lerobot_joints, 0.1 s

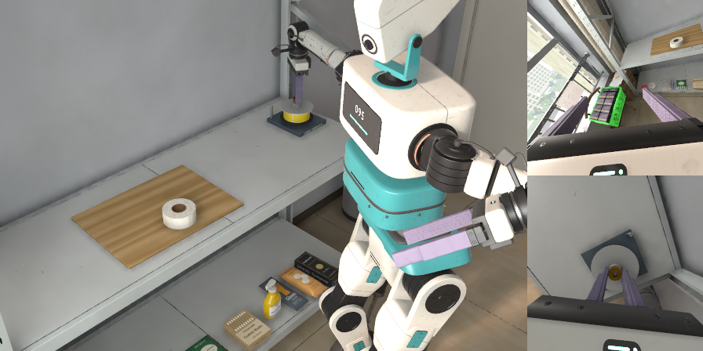R joints -43 54 81 54 -130 98 -67, 15 -793 848, -1 0 -100, -9 -100 0, 30. L joints 95 137 -59 116 -40 74 -63, 273 472 1227, 79 -35 -50, -57 -73 -39, 128. Torso joints 376. Base. Camera 727 1168 1904, -24 -80 -56, -96 29 0
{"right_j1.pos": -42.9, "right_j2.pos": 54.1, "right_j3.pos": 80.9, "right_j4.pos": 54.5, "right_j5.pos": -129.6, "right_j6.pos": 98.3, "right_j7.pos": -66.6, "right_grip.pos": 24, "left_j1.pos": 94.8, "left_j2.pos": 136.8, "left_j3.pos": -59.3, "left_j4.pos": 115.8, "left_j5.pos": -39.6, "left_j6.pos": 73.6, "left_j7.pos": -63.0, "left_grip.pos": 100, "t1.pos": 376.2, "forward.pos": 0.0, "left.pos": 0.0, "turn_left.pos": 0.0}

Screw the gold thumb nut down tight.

{"right_j1.pos": -40.0, "right_j2.pos": 53.5, "right_j3.pos": 82.1, "right_j4.pos": 55.0, "right_j5.pos": -132.9, "right_j6.pos": 99.4, "right_j7.pos": -40.2, "right_grip.pos": 19, "left_j1.pos": 94.8, "left_j2.pos": 136.9, "left_j3.pos": -59.6, "left_j4.pos": 115.8, "left_j5.pos": -39.7, "left_j6.pos": 73.6, "left_j7.pos": -63.1, "left_grip.pos": 100, "t1.pos": 376.9, "forward.pos": -0.2, "left.pos": 0.0, "turn_left.pos": 0.0}
